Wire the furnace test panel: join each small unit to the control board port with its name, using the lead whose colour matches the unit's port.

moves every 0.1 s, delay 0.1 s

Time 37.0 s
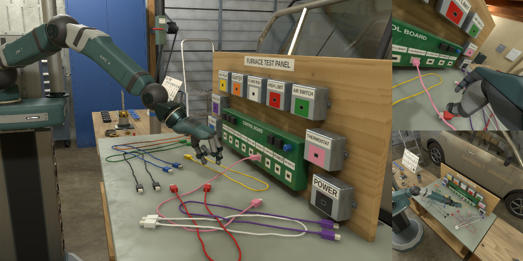C514 R510579475523597503582482445018t515523624i515570625m507543575e400491519

R494512484485478520500
R494511489491485513500
R496508494495491508500
R498505497
R499502499499498501500
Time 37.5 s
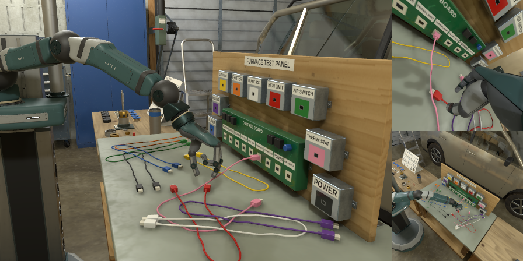C514 R506585468497599486597499475018t515523624i515570625m507543575e403503515

hold
hold
hold
R500500499
hold
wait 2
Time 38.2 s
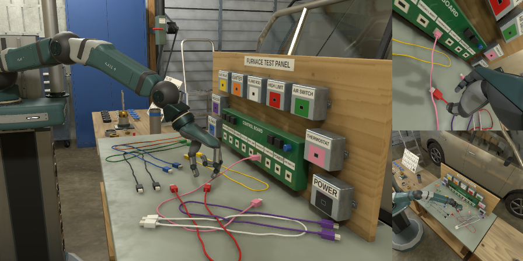C514 R506585468497599486597499475018t515523624i515570625m507543575e403504515

R501504504500499500500t500502500i500499500
R502510507499498501500t501506499i501495499m500500498
R503516509499497501500t500501500i500499500m499500500
R503519509499496501500t500504499i500496499m500500499
R502518507499497500500t500499501i500501501m500500501
R501515505t500503500i500497500m500500499
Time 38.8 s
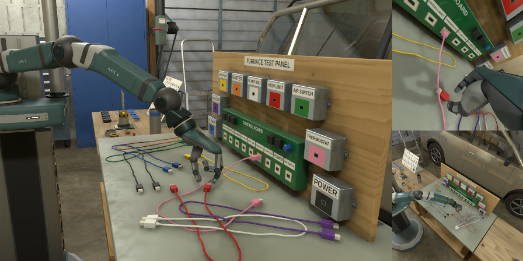C514 R507592472496599484598501480013t515527623i516567624m506543574e405508516

R501510502t501507499i501493499m500500497
R500507501t500501500i500499500m500500501
Rt500497501i499503501
Rm500500502
R500501500t500501501i500497500
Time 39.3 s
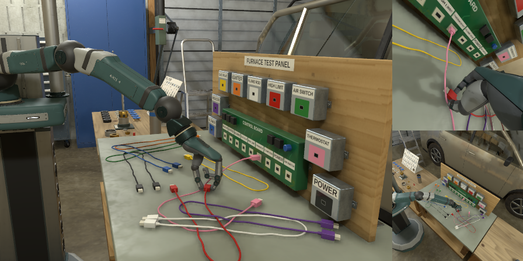C514 R508596473497599484598500480010t515530624i516566625m506543574e405510516

Rt500503501i500494500
Rt500504500
Rt500505500i500495500
Rt500506500
Rt500504500i500499500
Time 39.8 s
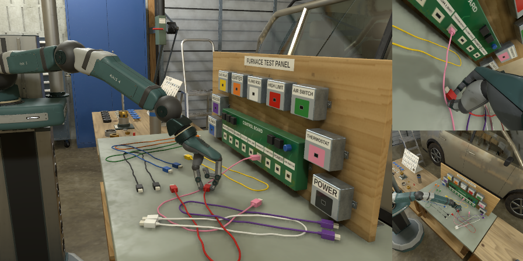C514 R507596473497599484598500480007t515531625i515562626m506543574e405510516

Rt500507498i501494498
Rt501511497i502489497m500500497
Rt501514496i502486496
Rt501514496m500500497
Rm500500497
